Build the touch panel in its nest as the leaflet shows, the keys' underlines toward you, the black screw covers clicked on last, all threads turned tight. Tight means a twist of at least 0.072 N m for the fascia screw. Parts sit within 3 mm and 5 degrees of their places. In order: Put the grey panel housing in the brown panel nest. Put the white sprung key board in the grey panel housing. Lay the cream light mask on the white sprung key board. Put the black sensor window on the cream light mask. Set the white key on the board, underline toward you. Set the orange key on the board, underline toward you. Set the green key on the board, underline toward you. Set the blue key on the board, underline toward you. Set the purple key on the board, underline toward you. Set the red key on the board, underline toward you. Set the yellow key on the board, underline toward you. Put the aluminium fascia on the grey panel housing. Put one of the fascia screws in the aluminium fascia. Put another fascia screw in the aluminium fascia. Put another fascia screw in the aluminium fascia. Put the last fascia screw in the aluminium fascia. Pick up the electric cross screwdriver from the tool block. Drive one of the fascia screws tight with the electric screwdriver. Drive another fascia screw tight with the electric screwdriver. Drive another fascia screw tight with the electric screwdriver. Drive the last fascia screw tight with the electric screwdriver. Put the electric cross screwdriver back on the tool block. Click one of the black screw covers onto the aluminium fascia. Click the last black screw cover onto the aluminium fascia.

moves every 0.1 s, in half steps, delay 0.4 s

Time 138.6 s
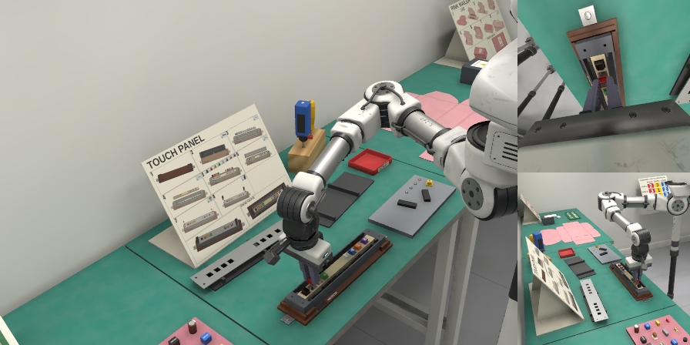C531 R519717485513598514428500569012e568637544

R500512500
R500516500500498500500
R499516499
R500514500
R500510500
R499506501e500510500
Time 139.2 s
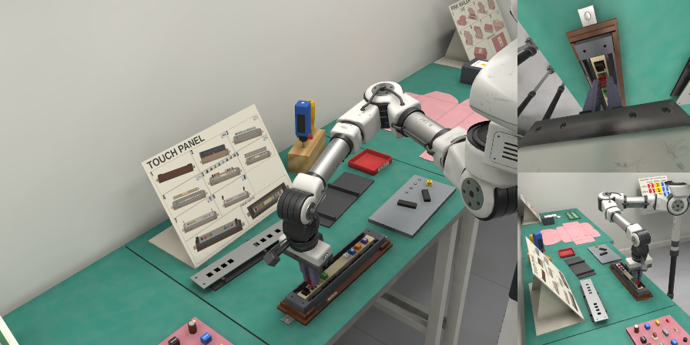C531 R519719485513598514428500569012e568638544

hold
hold
hold
R500502500500500500510
R500502500500500500509
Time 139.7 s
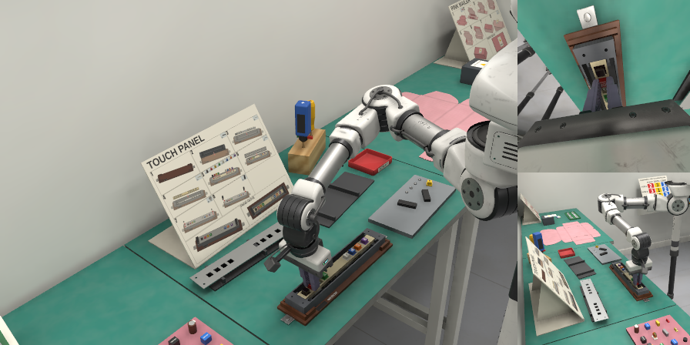C531 R519721485513598514427500568012e567640543

hold
hold
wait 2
R500490500
R500472500
R516462518500502500500
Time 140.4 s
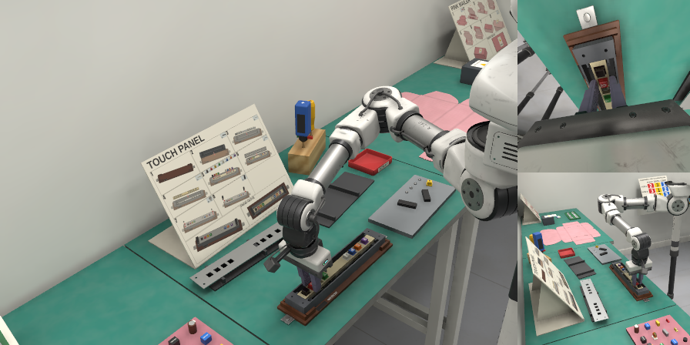C531 R519722485513598514427500568021e567640543

R549464555500506500500
R575472586499512501500
R586484598497520503500
R590494599497528503500e666490517
R590500599497534503500
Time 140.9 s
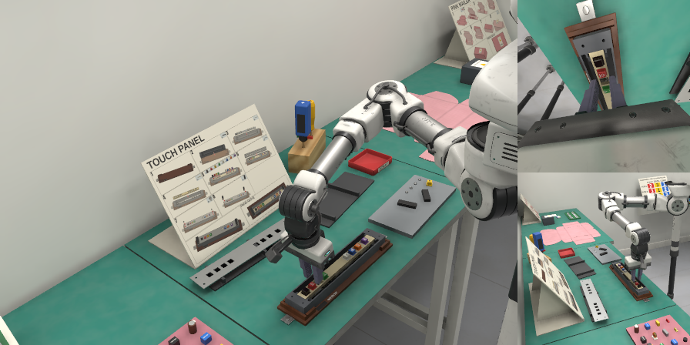C531 R522716488513598514428500569021e570637544

R590504599496536504500
R589504601497536506500
R589504601497536506500
R589504601498538504500
R589504601500538506500e609502444
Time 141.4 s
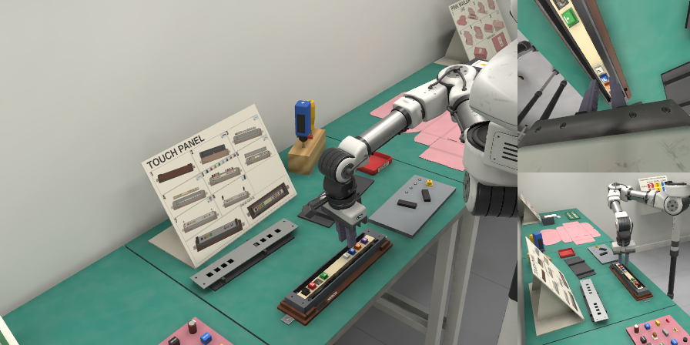C531 R548713518512599507449500586021e621631549

R587504602500536506500e598506444
R587504602500536506500e581506446
R588504603500536506500e564506451
R588504603500536506500e551508458
R587502602501538507500e542512463
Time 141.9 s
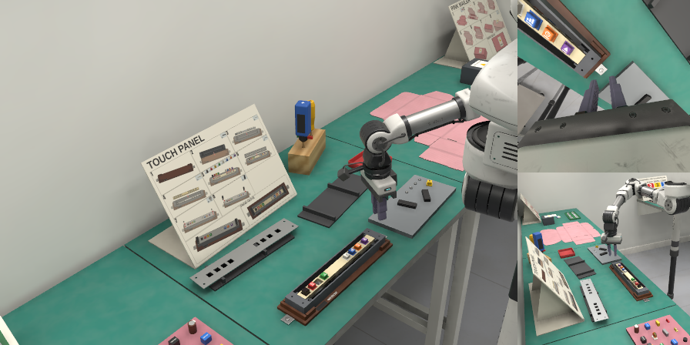C531 R573714545508600501482500598021e654631535

R587502602503536506500e534516471
R587504602501530504500
R582504596503522503500
R574504585501514501500
R557502567503508500500
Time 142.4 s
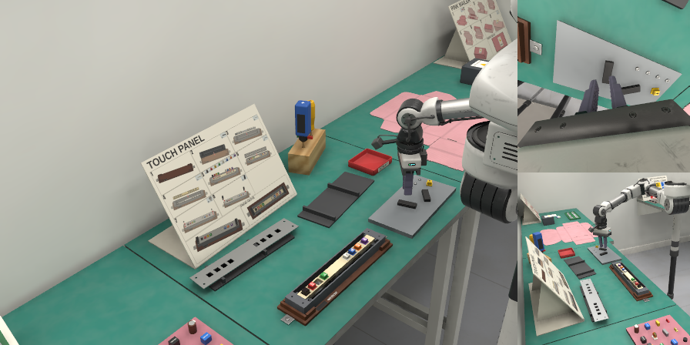C531 R597715573502600499517500599021e668634524

R537502545
R520500525
R508500512
hold
hold
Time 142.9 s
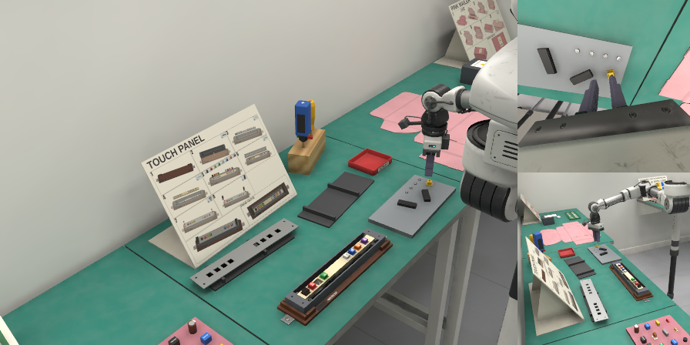C531 R615715592500600500530500596021e669637523

hold
R499518499
R497536497500498500500
R496542498
R499538501
R500528500
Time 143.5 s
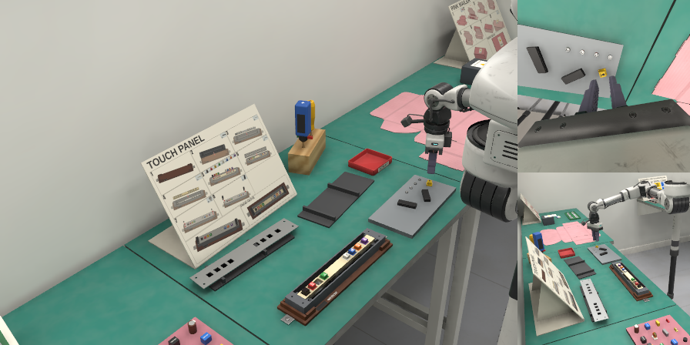C531 R616716595500600501529499596021e668638524

R499516499
R500508500
hold
R500500500
hold
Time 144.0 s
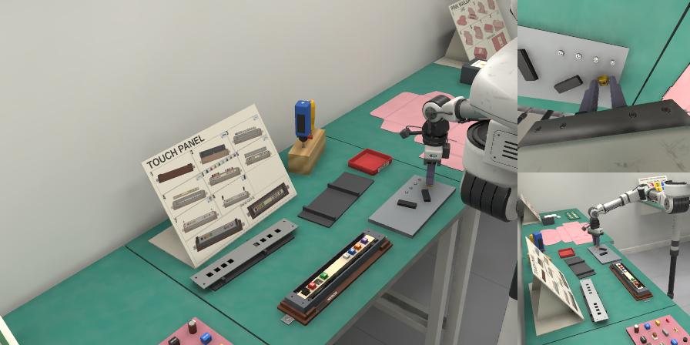C531 R616725594500600500528500596021e668642525

R500500500500500500479
R500500500
hold
hold
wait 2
R500496500
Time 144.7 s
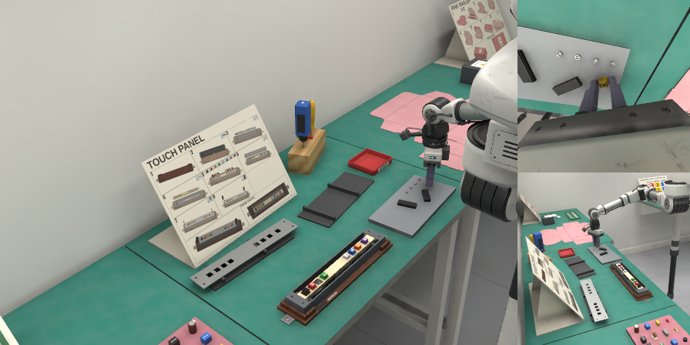C531 R616726594500600500528500596020e668643525

R500478500
R495458494
R469450464500496500500
R439452429497490500500
R421464410497480500500
R414478402499472501500e500484497
